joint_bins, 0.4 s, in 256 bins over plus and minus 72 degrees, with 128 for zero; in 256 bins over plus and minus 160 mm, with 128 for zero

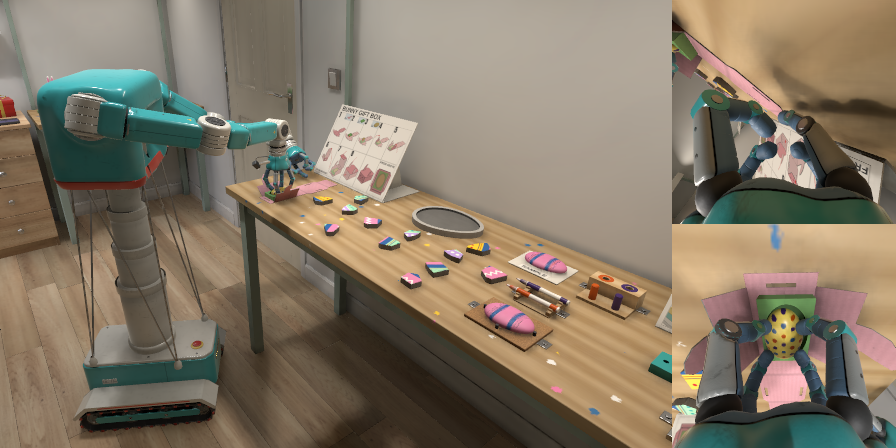R joints 80 -1 -67 41 72 -83 -21, 517 52 33, 1 1 -100, 23 97 2, 39, tips 0 -27 122, 26 0 122, 0 26 122, -26 0 122. L joints 42 34 -26 62 -92 57 121, 623 222 21, 39 -68 -62, -31 54 -78, 6, tips 0 0 123, 19 0 91, 0 -20 91, -19 0 90. Torso joints 433. Base. Camera 514 -1501 615, 12 90 -42, 99 -13 1

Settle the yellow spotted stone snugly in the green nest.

128 128 128 128 128 128 128 110 128 121 129 137 128 130 128 138 130 118 128 129 128 128 128 128 128 128 128 12 128 128 128 128 128 128 128 128 128 128 128 128 128 128 128 128
